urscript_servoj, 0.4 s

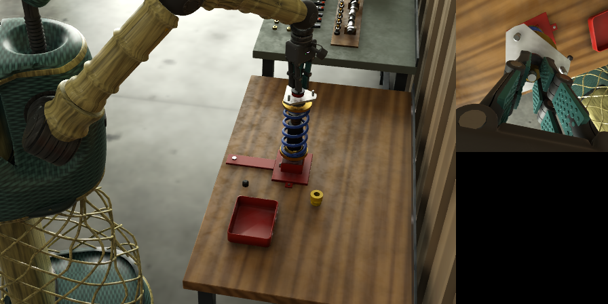R joints 141 2 29 87 -23 -60 96, 794 2 343, 0 -1 -100, -88 -47 0, 15. Torso joints 577. Base. Camera 279 -1698 1490, 13 77 -63, 98 -17 0
servoj([2.4530, 0.0391, 0.5038, 1.5201, -0.4072, -1.0457, 1.6710])
rq_move(221)
set_torso([0.577])
set_base([0.000, 0.000, 0.0000])

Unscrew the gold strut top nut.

servoj([2.3657, 0.1685, 0.6831, 1.5187, -0.6293, -1.1297, 0.9497])
rq_move(255)
set_base([0.000, 0.000, -0.0002])
